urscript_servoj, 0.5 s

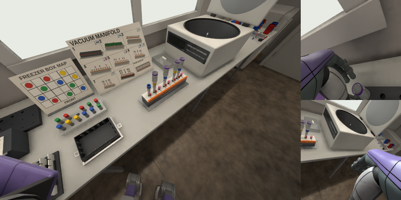R joints 48 77 33 131 89 -109 35, 358 -352 1114, 0 0 -100, 100 0 0, 96, tips 15 -12 123, 21 106 124, 4 106 125, -13 107 122. L joints 140 114 -113 58 66 -49 33, 156 836 855, 0 0 -100, -18 -98 0, 35, tips 14 -22 125, 24 -72 125, 6 -72 125, -10 -40 66. Torso joints 376. Base. Head 12 54. Camera 174 15 1245, 57 12 -81, 21 -98 0
servoj([0.8447, 1.3354, 0.5784, 2.2894, 1.5560, -1.8959, 0.6121]) # right
rq_move(0) # right
set_thumb([0.015, -0.012, 0.123]) # right
set_index([0.021, 0.106, 0.124]) # right
set_middle([0.004, 0.106, 0.125]) # right
set_ring([-0.013, 0.107, 0.122]) # right
servoj([2.4424, 1.9981, -1.9650, 1.0151, 1.1476, -0.8600, 0.5845]) # left
rq_move(162) # left
set_thumb([0.014, -0.022, 0.125]) # left
set_index([0.024, -0.072, 0.125]) # left
set_middle([0.006, -0.072, 0.125]) # left
set_ring([-0.010, -0.040, 0.066]) # left
set_torso([0.376])
set_base([0.000, 0.000, 0.0000])
set_head([0.2079, 0.9483])

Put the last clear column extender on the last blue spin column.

servoj([0.8447, 1.3348, 0.5792, 2.2896, 1.5560, -1.8967, 0.6119]) # right
servoj([2.4655, 1.9874, -2.0322, 0.9916, 1.1616, -0.8177, 0.5954]) # left
set_thumb([0.015, -0.022, 0.125]) # left
set_head([0.2108, 0.9470])
